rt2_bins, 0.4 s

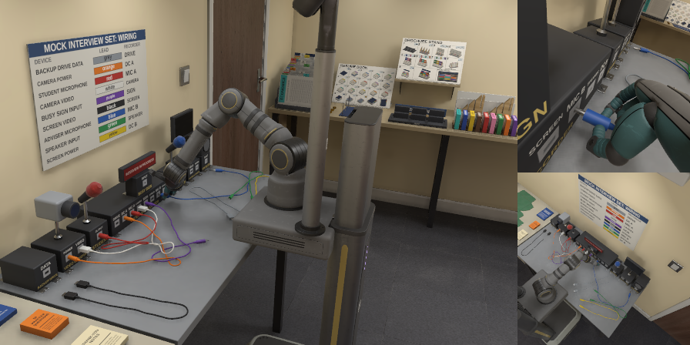R 551 -69 30, 48 -1 -87, -1 -100 0, 4, tips 15 27 90, 15 49 91, 5 38 53. Base. Camera -338 1420 806, 31 -88 -36, -94 -35 4

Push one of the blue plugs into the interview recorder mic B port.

0 132 129 128 128 128 128 255 129 134 124 130 123 124 128 128 128 128 128 128
